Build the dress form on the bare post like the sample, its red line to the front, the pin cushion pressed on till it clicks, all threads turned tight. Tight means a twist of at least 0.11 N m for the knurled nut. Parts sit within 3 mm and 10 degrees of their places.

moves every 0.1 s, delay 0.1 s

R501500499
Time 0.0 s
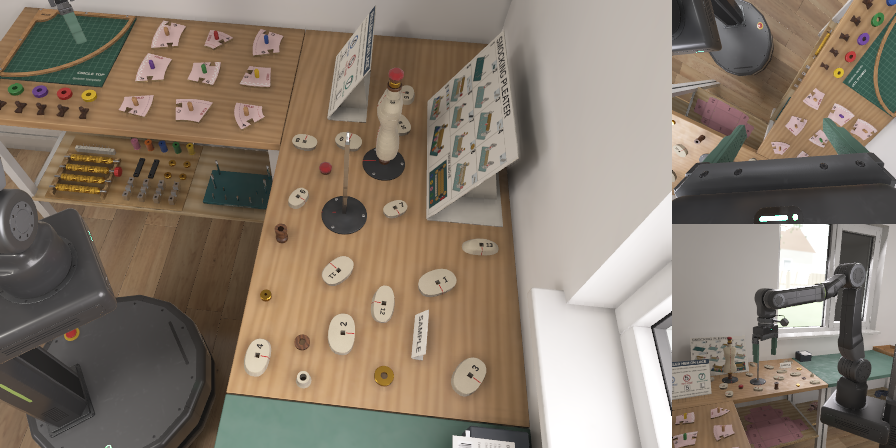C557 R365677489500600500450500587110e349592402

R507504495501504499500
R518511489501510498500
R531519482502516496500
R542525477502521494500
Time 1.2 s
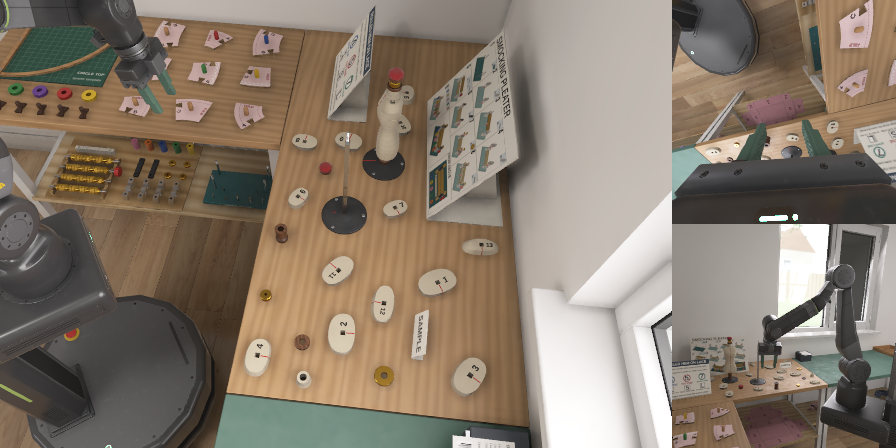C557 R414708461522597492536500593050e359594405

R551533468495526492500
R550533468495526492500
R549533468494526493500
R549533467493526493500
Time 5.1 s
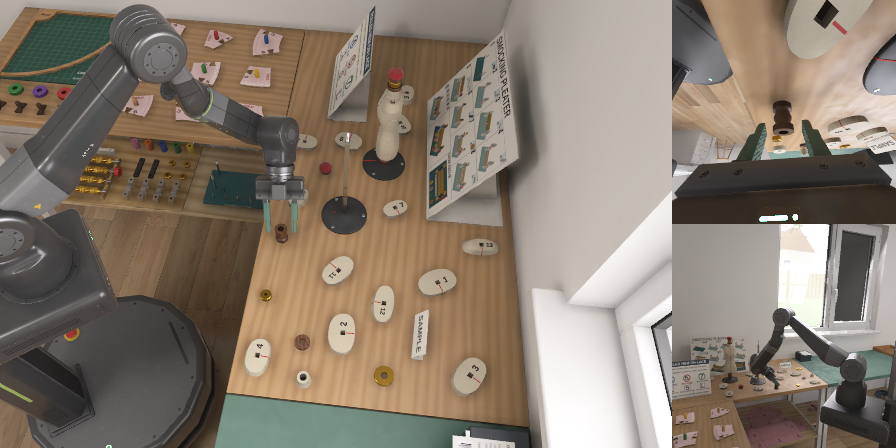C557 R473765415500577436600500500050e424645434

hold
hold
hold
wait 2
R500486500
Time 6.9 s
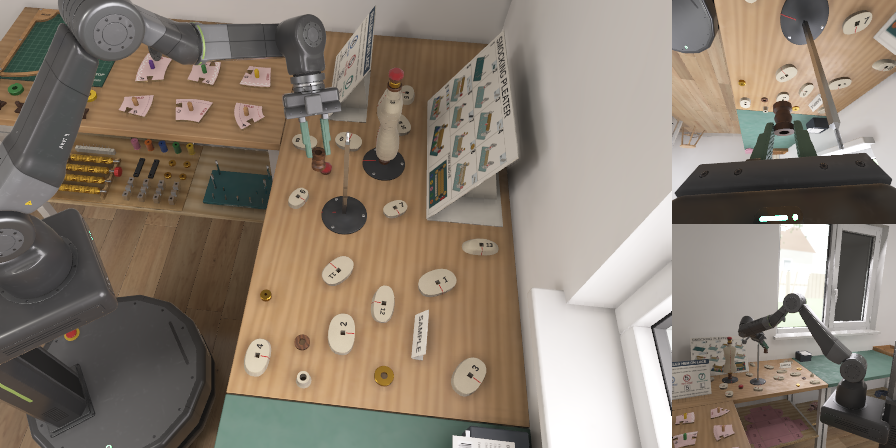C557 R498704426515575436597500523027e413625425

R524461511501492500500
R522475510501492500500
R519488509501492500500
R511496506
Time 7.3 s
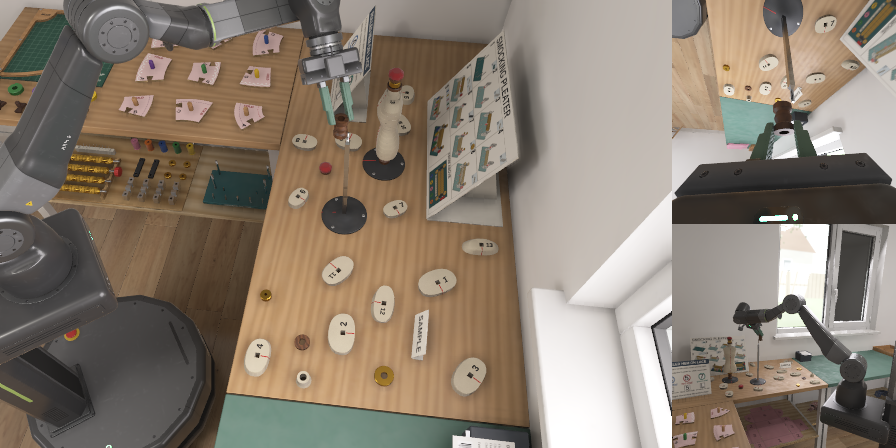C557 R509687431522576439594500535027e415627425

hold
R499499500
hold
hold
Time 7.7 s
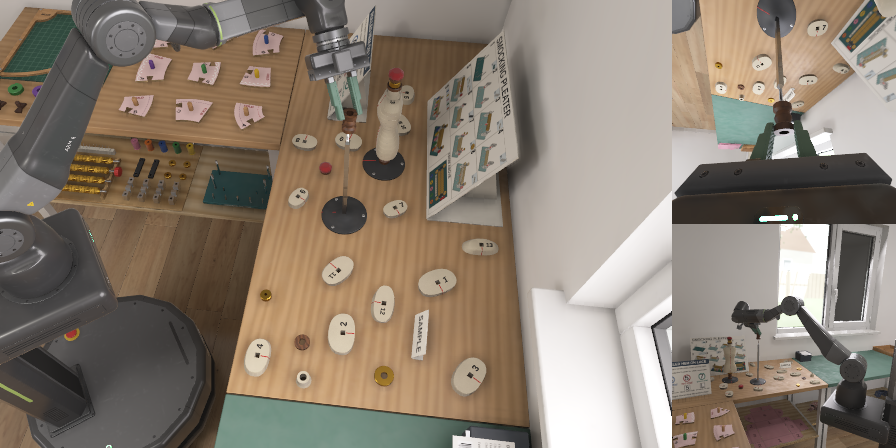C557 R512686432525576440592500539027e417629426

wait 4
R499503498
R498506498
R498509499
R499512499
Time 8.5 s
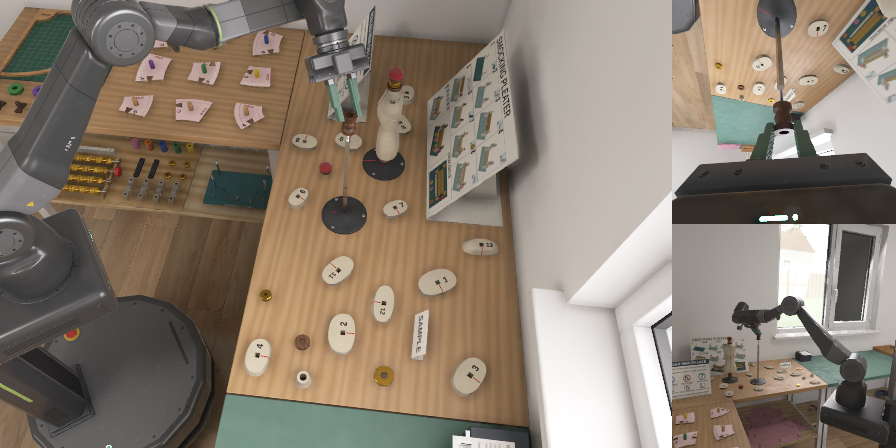C557 R512687432525576440592500538027e417629426

R499514499
R499514499
R499515500501500500500
R499517500
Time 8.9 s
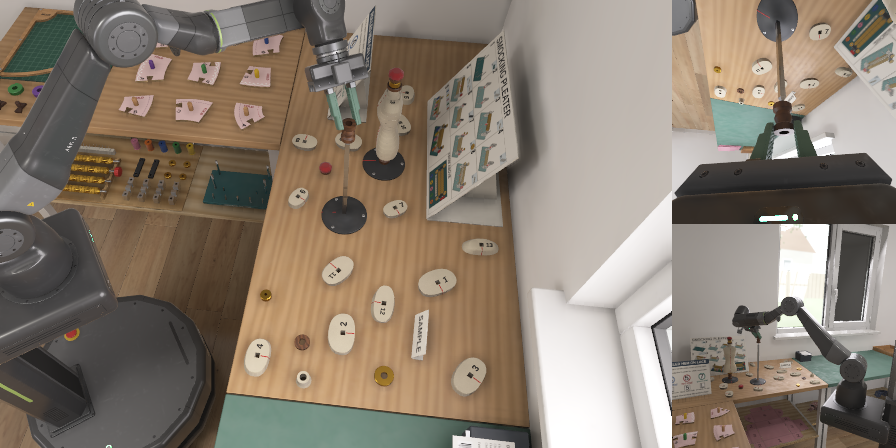C557 R512693432525576440592500538027e417630426

R499523499
R499532499
R499541499
R499547500
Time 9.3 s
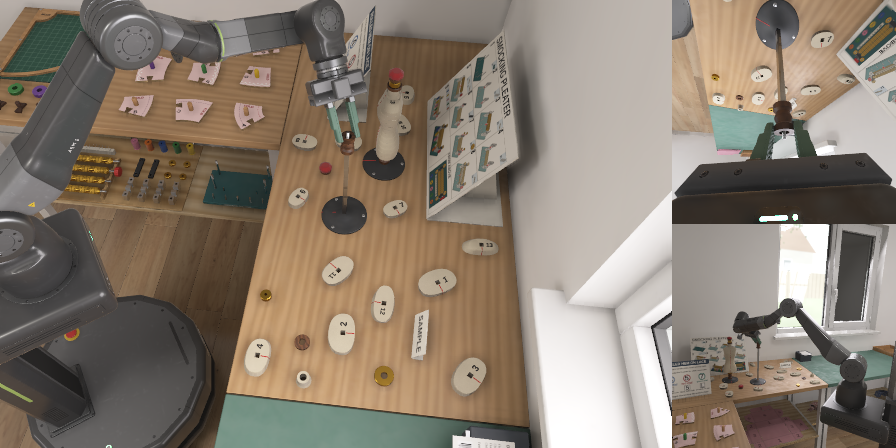C557 R512704432525577441592500538027e419633428

R499550499
R499550500
R499550500
R499550499
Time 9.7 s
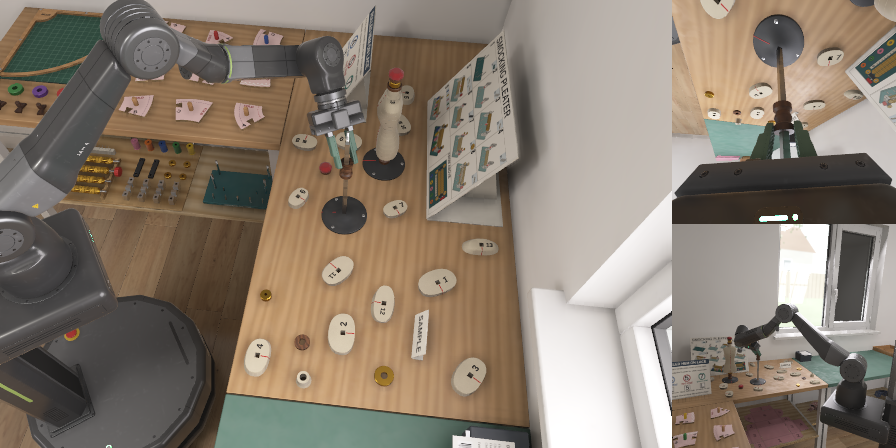C557 R512726432525577441592500538027e424641431

R499550499
R499549500
R499543500
R499536500
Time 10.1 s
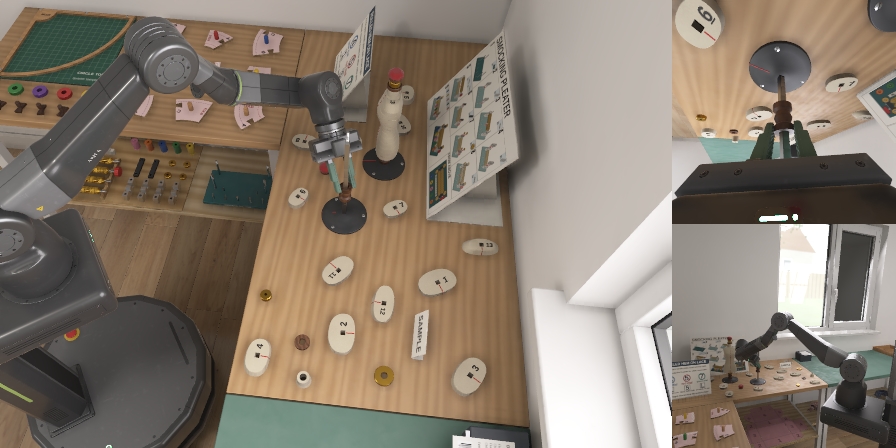C557 R512748432525577441592500538027e429652434

R499526499
R499516499
R499507499
hold
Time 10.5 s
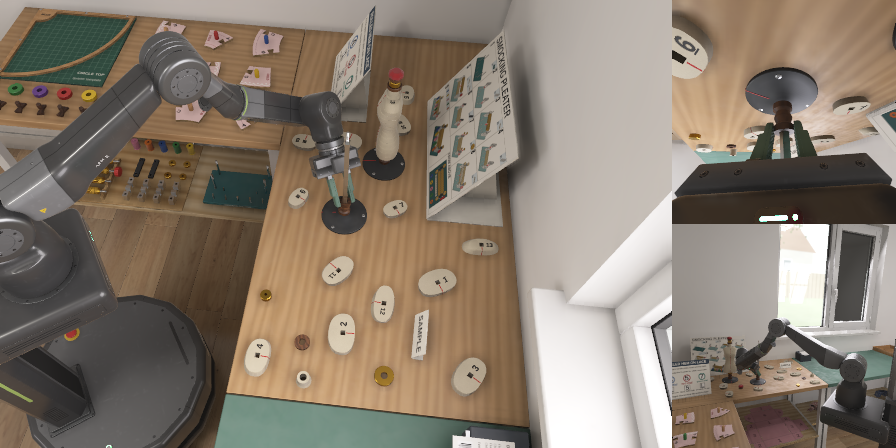C557 R512761432525577441592500538027e432660436

hold
R500499500500500500514
hold
hold
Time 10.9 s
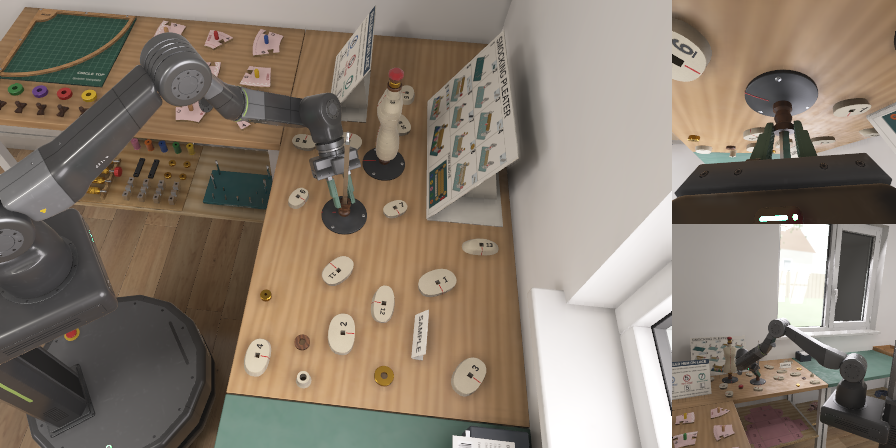C557 R512761432525577441592500538027e432660436

hold
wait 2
R498498501
R495489507
R492479514
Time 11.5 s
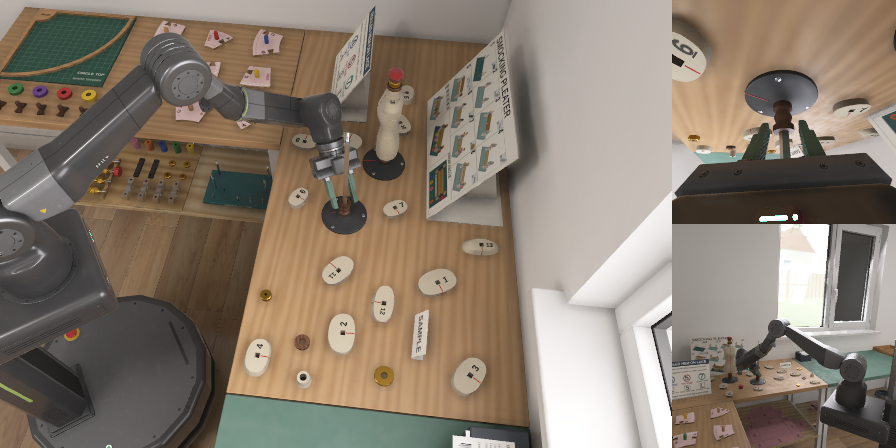C557 R512761432525577441592500538041e432660436

R487477515
R482481510500499500500
R477488499
R474496488500500500521
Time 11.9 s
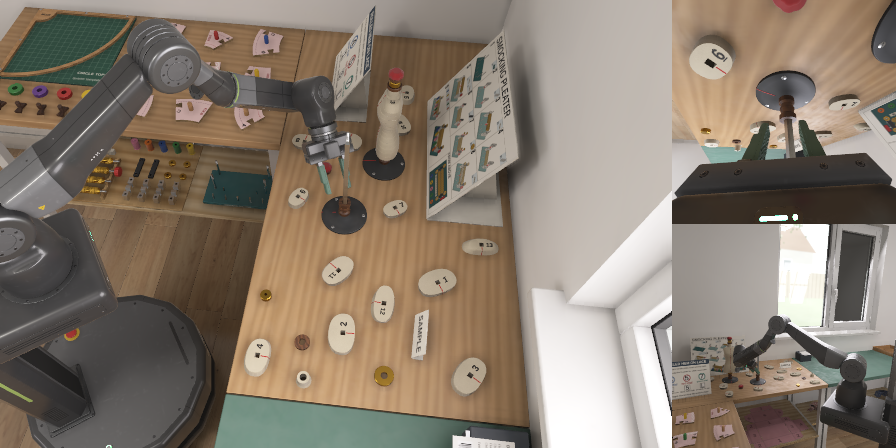C557 R507753438525577441592500539041e427653438

R476503474501500501500
R482506462502500501500
R494505450504501502500
R504502444506502503500
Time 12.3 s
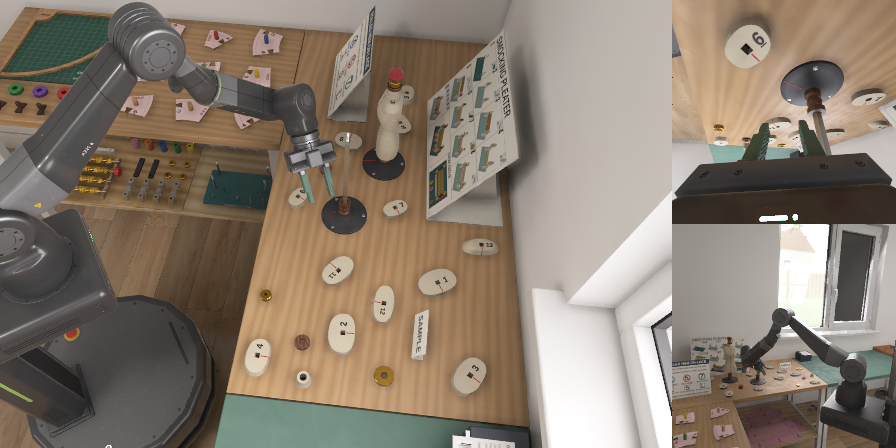C557 R497753428525578442592500540041e424643434

R512500441506503502500
R518498441505505502500
R521499441503507501500
R522499440500508500500
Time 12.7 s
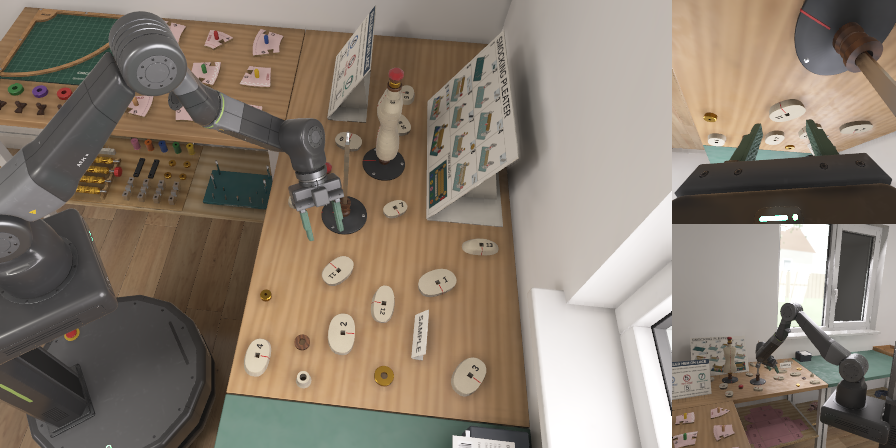C557 R501754403519583448594500535062e430638418

R521501440497511499500
R520502439494513499500
R520503439492514498500
R520504440491514498500
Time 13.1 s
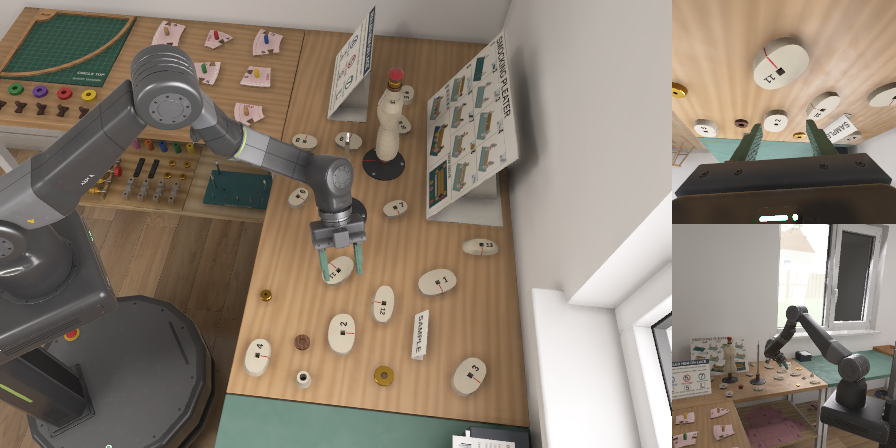C557 R511755376511581443598501520062e439644404

R523502441493512499500
R525500443495509499500
R527501447498505499500
R526504453501502500500
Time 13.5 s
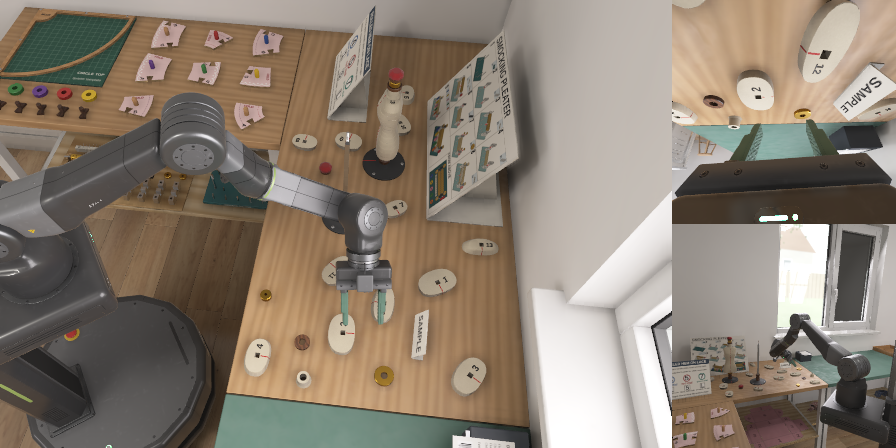C557 R521756350501575434600500501062e448657391

R521511464502500500500
R514518475502499499500
R507521485
R502519491
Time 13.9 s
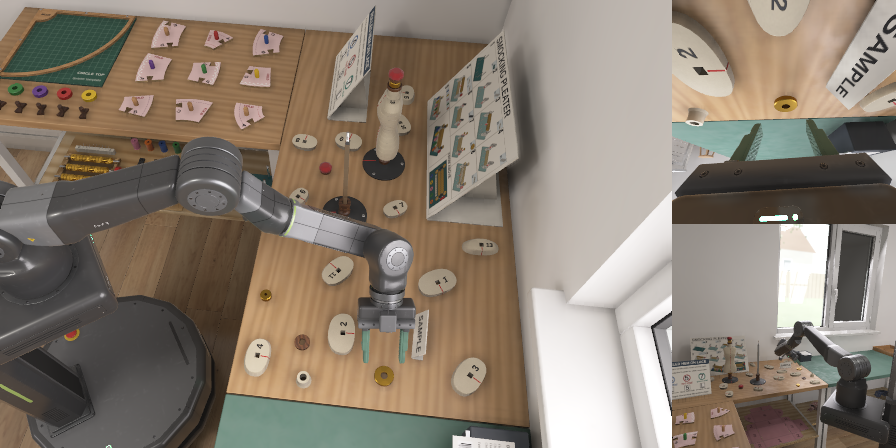C557 R531761333499577436600500499062e453670381

R499512497
hold
hold
hold
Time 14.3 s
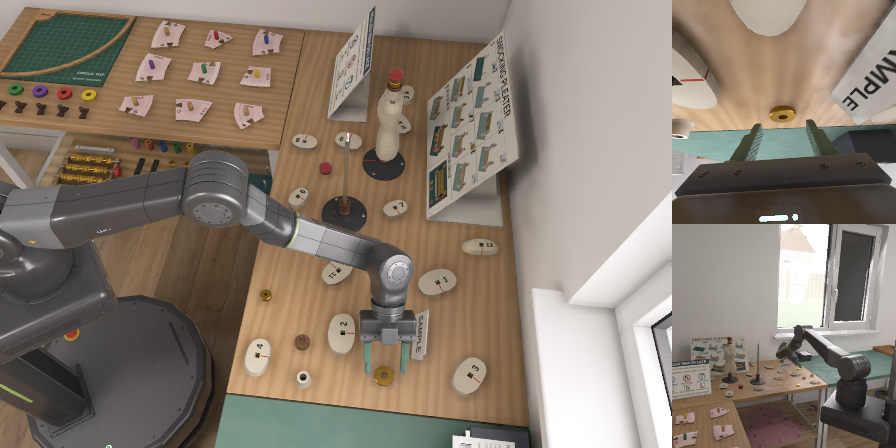C557 R531767330500577436600500500062e454674379

hold
hold
hold
R499498501
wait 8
R498506498
R498512496
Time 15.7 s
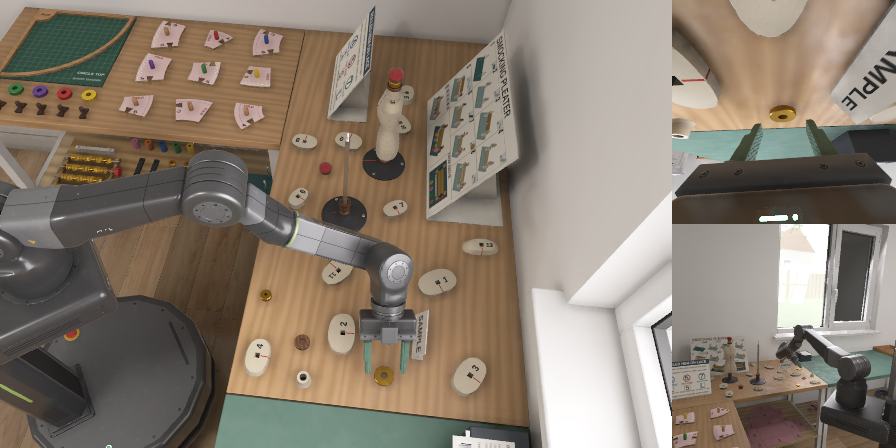C557 R531767331500577436600500500062e454674379

R499512496
R499507498
R498503499
hold
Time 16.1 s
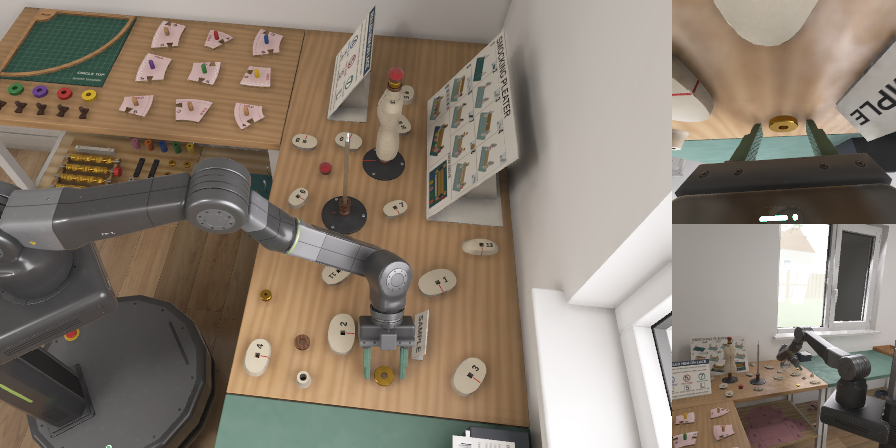C557 R531772329500577436600500500062e455678379

R499499500500500500467
hold
hold
hold
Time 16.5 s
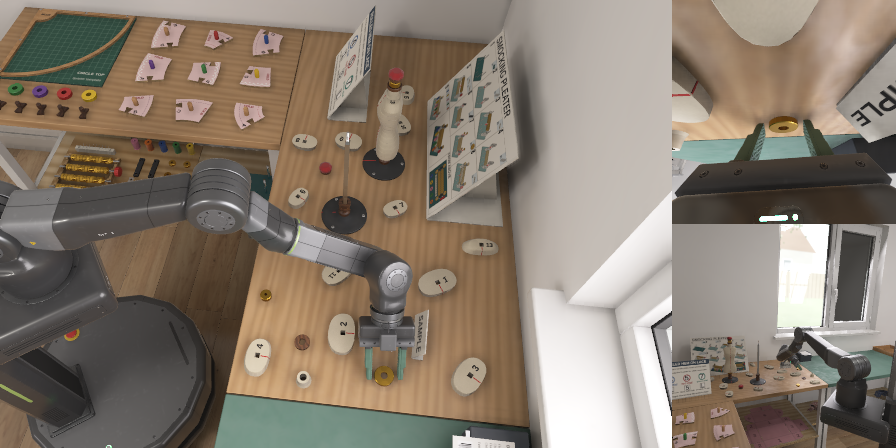C557 R531772329500577436600500500044e455678378

hold
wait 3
R498487501
R497475504
R495465512499500500500
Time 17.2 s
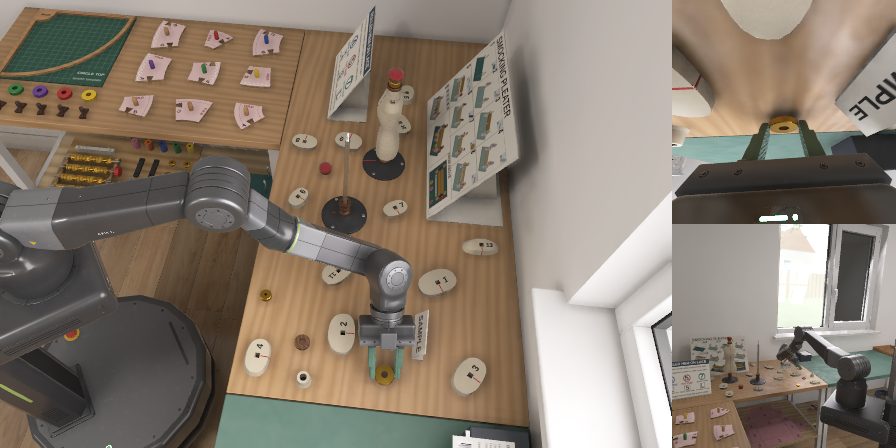C557 R531769329500577436600500500041e454677379

R492462521498499500500
R489458531497498500500
R487456537496497500500
R485456541496496500500
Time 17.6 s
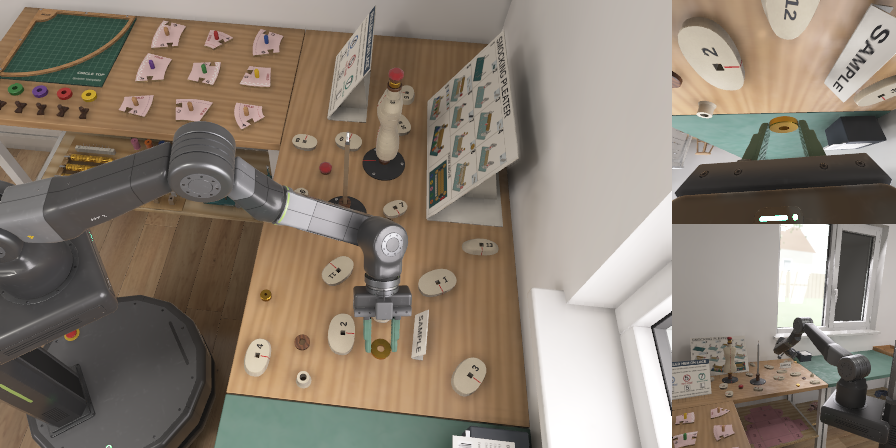C557 R528752340502575433600500502041e450662384

R485457542497496500500
R484458543497494500500
R484460545497492500500
R485462547499489500500
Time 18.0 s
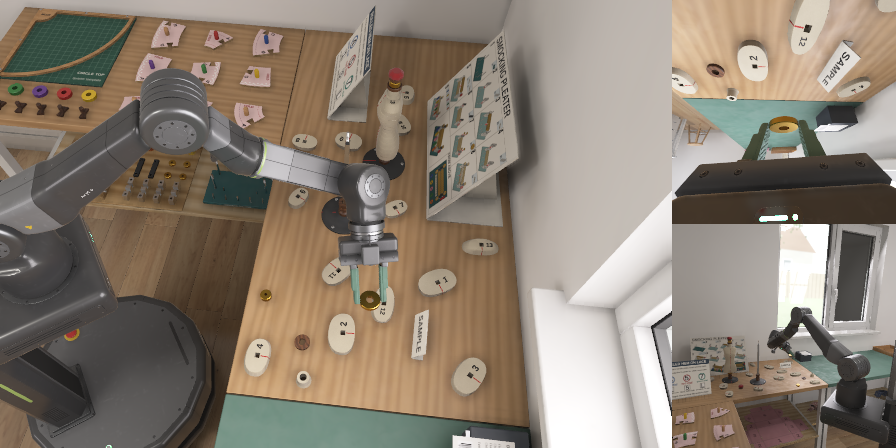C557 R522734359508571430599500511041e441645395

R486465549500486500500
R488466550501486500500
R490466551501488500500
R493466551501491500500
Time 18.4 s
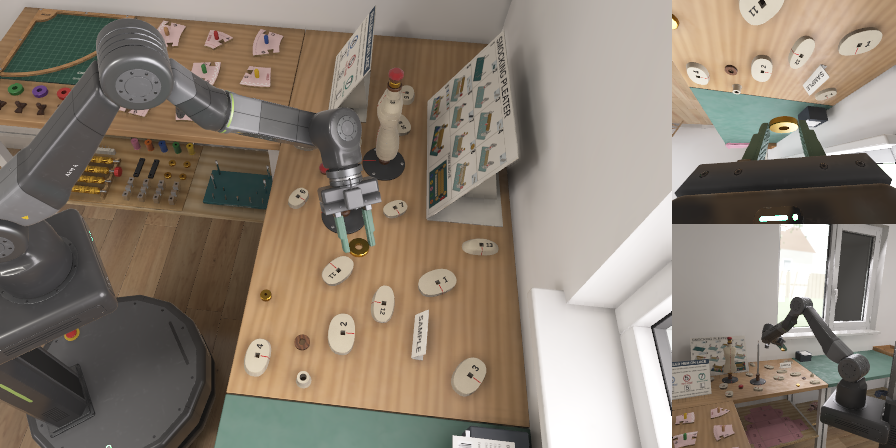C557 R517719380522571433595500531041e429630404

R494466551501493501500
R495465551501495501500
R495465551502497501500
R495466551502498500500
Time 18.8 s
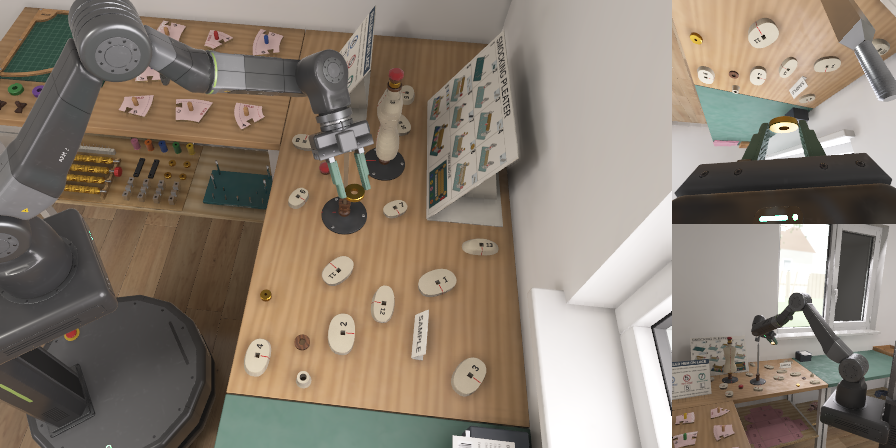C557 R515704403527572437592500540041e420625413

R495469550502498500500
R495476545502500501500
R496485539502501501500
R496496530502502501500
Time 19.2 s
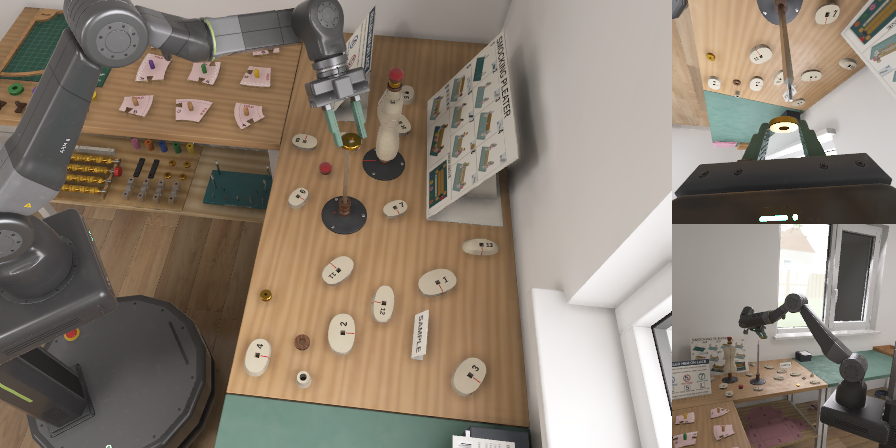C557 R513692424527575439591500541041e416626421

R496504521503502501500
R497504509
R498502502
R499499499
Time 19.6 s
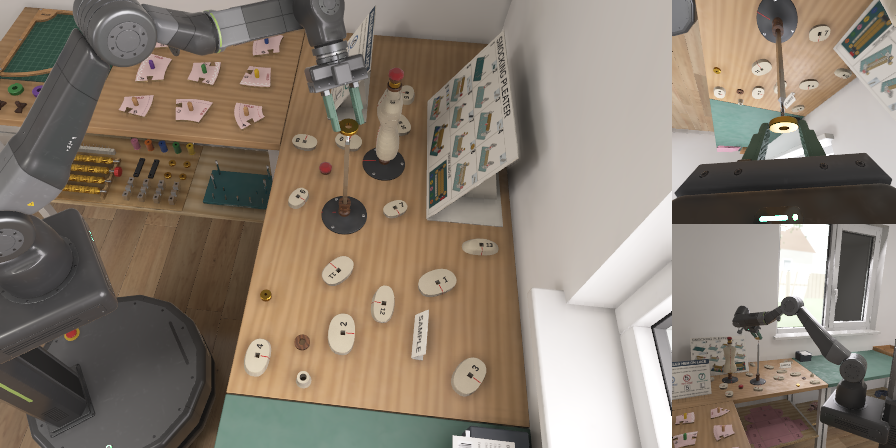C557 R512693432525577441592500539041e417629426

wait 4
R499499498
hold
hold
hold
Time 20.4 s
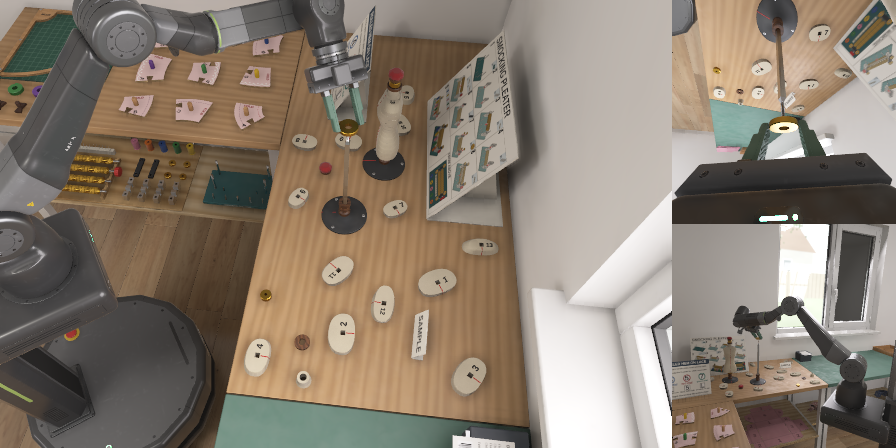C557 R512693432525577441592500539041e417629426

R499502500
R499506500
R499510499
R499512499
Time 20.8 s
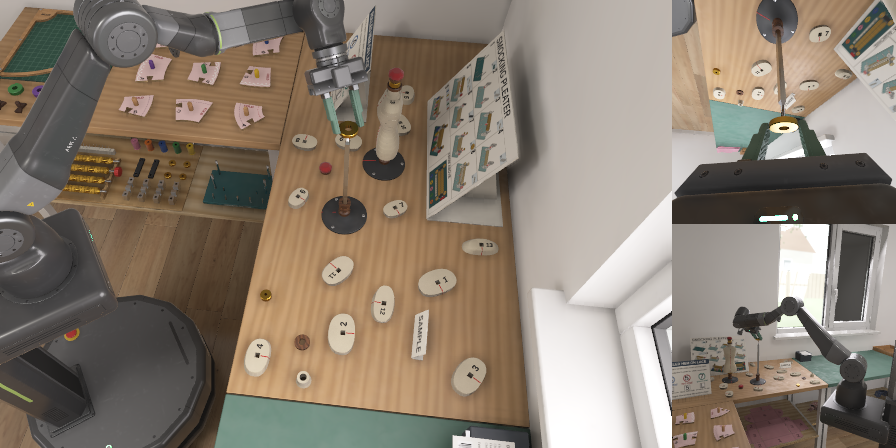C557 R512695432525577441592500539041e417630426

R499513499
R499514500
R499515500
R499516500
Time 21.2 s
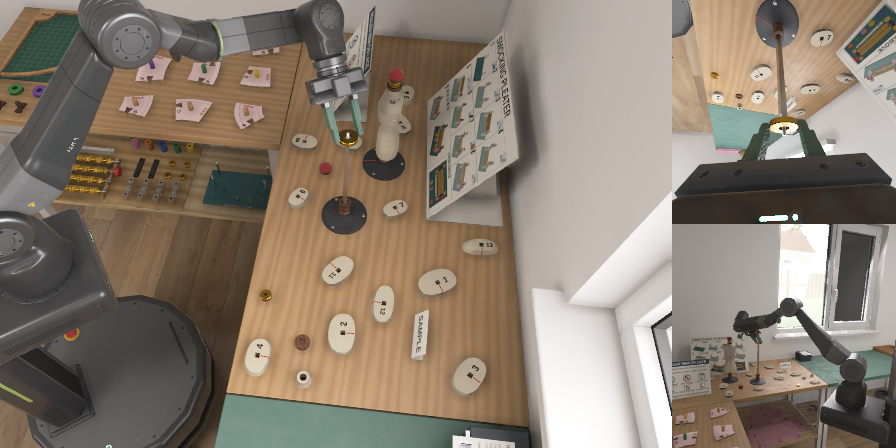C557 R512701432525577441592500539041e418631427

R499523499
R499532499
R499541499
R499547499
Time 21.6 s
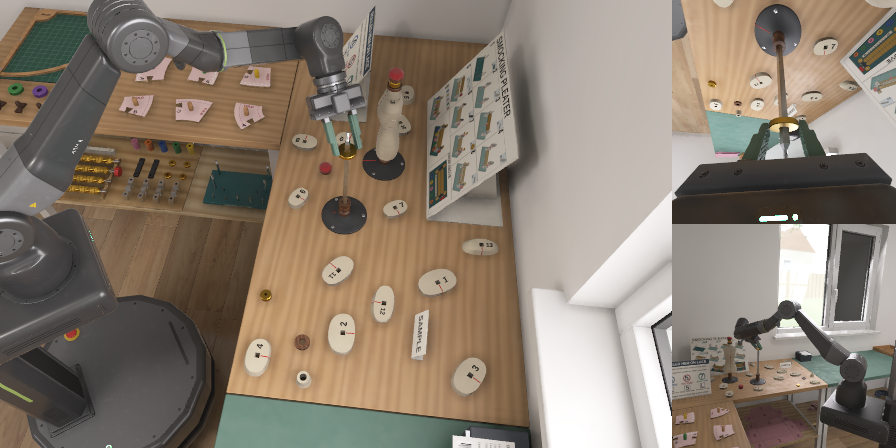C557 R512714432525577441592500539041e420634428

R499550499
R499550500
R499550500500500500500
R499549500
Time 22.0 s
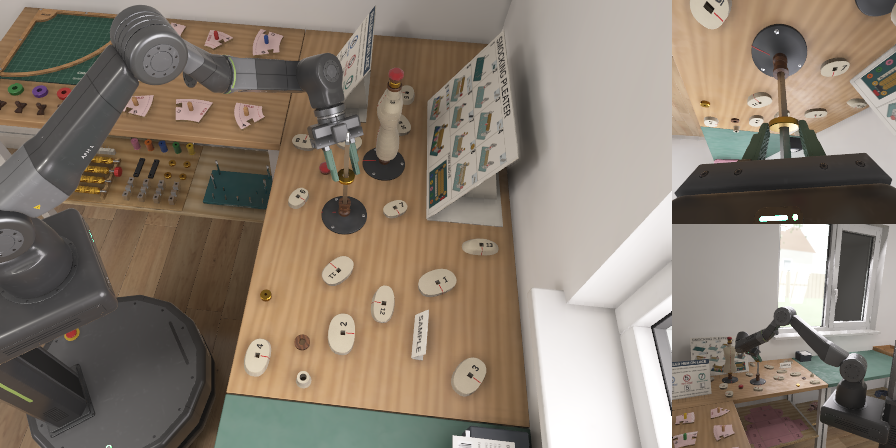C557 R512736432525577441592500539041e425644432

R499544499
R499536499
R499525499
R499516500
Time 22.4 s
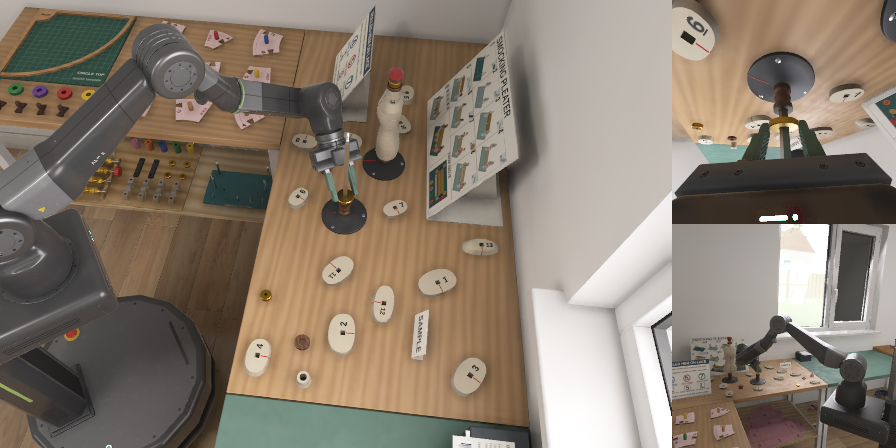C557 R512754432525577441592500539041e430655435

R499507500
hold
hold
R499500499500500500514
hold
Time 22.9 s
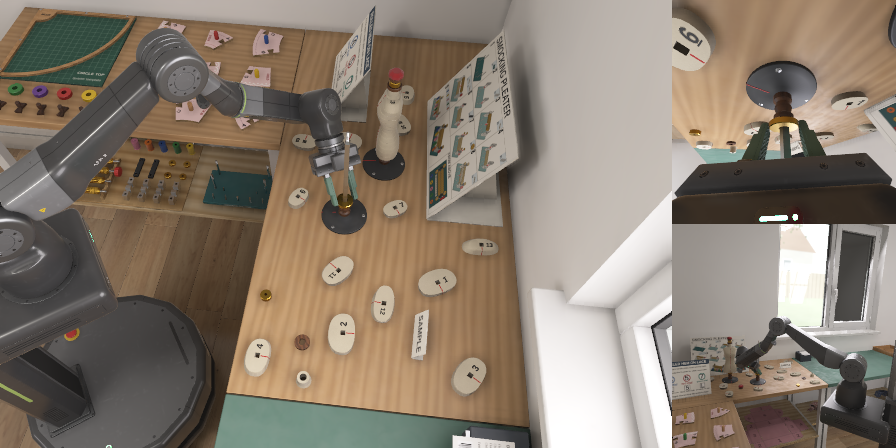C557 R512757432525577441592500539041e431658435

hold
hold
R498494503
R495485510
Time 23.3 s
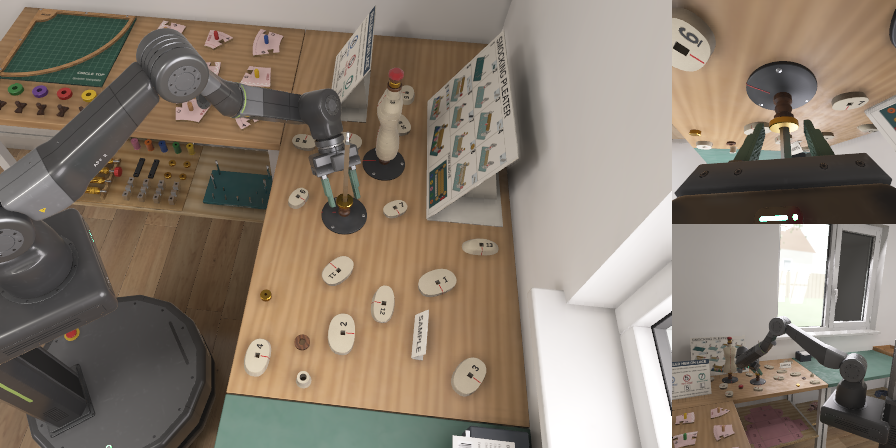C557 R512758432525577441592500539055e431658435

R489483513
R483489509500498500500
R475497504500496500500
R465502501500494500500
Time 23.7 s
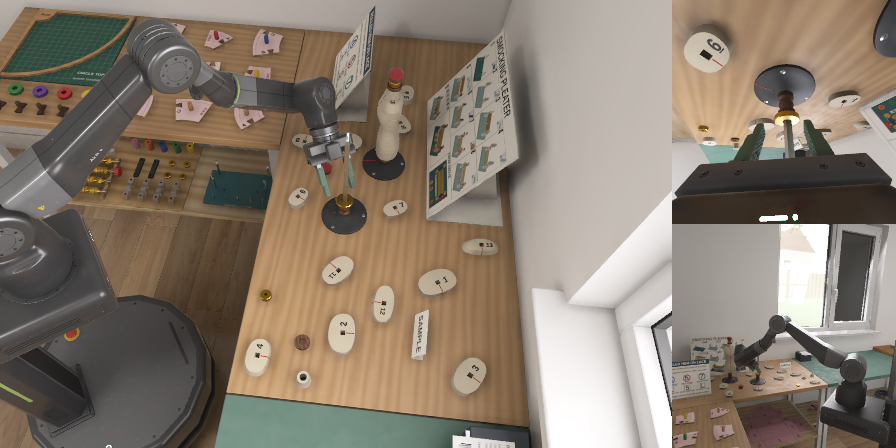C557 R508753436526576441592500540055e427653437

R453504500500492500500
R444504500500490500500
R439504500500489500500
R438505500500488500500
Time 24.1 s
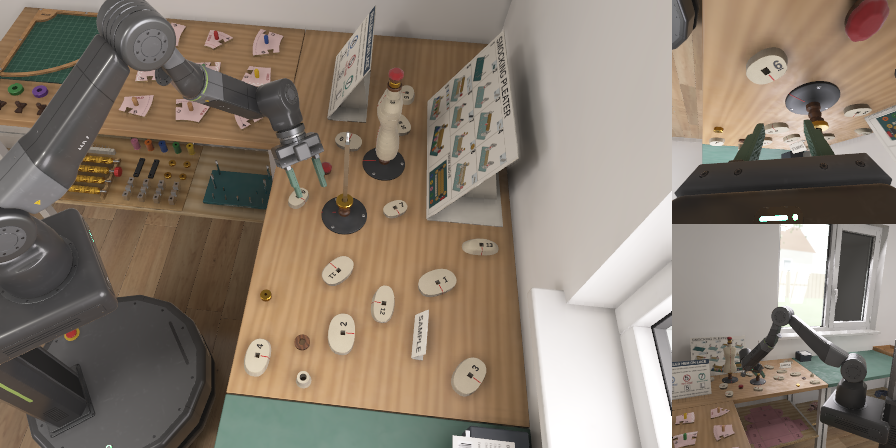C557 R488754437533576444586500551055e417641439

R439506500500488501500
R441506500500488501500
R449504499500490501500
R459503499501492501500
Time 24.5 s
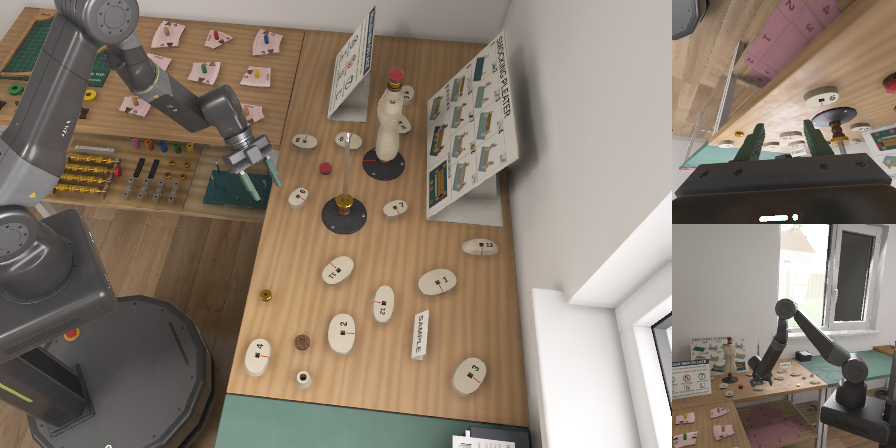C557 R462757438543576451575500566055e404631442

R474502500501495500500
R489501499
R498500499
hold
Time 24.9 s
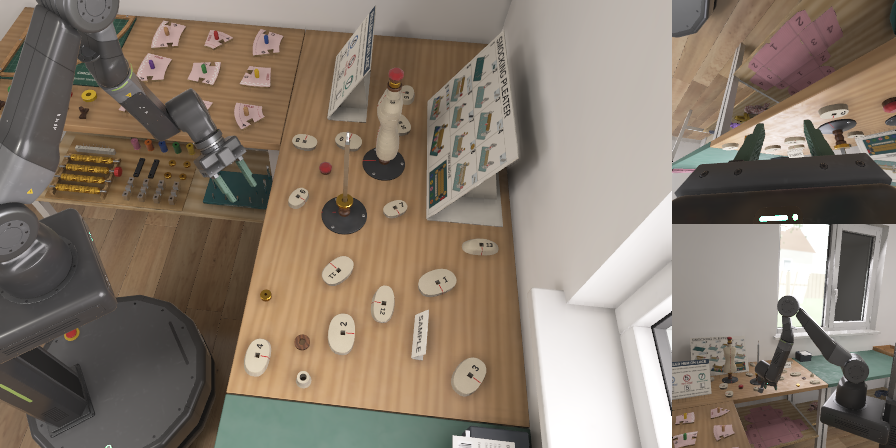C557 R450758438547576456569500572055e398628444

hold
B501500498
B504502491
B509504482
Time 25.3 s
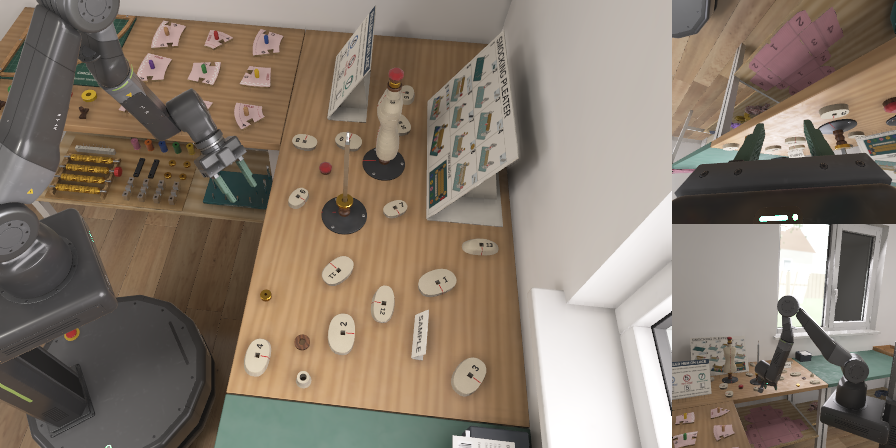C557 R450758438546577455570500572055e398628444

B514505472
B519507464
B523508455
B526509447
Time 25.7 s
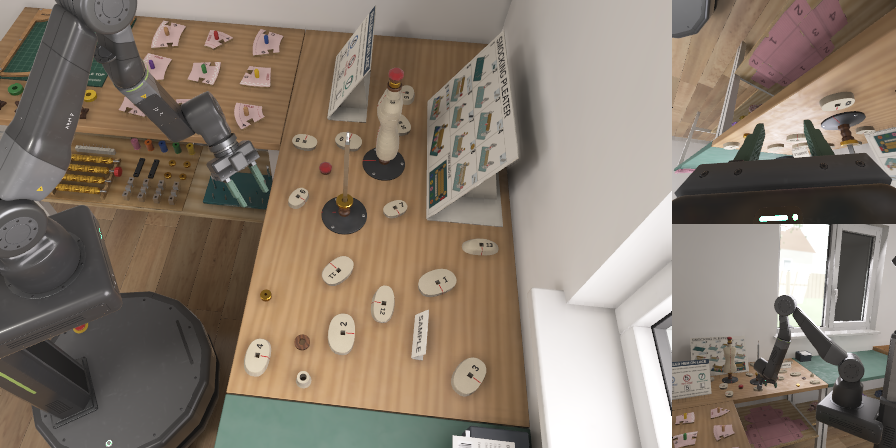C557 R459758433543577452575500566055e408628443

B529510440
B533511435
B536512430
B537513425
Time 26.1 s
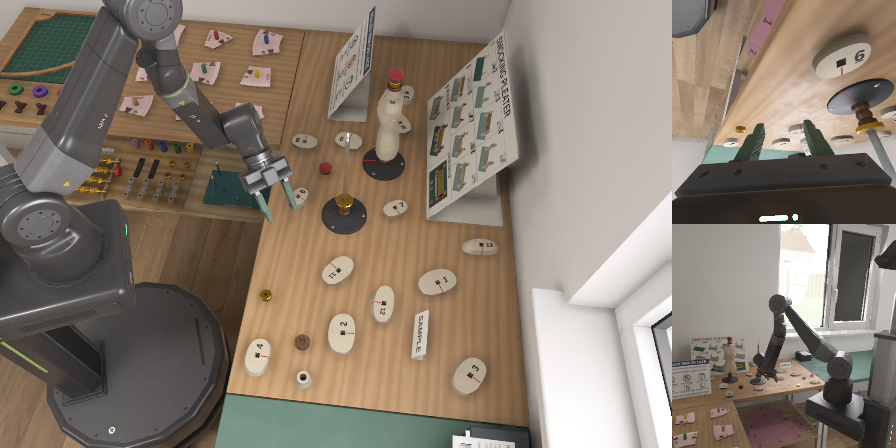C557 R477758420533577445586500552055e429628439

B538513422
B540513420
B541513420
B540513421
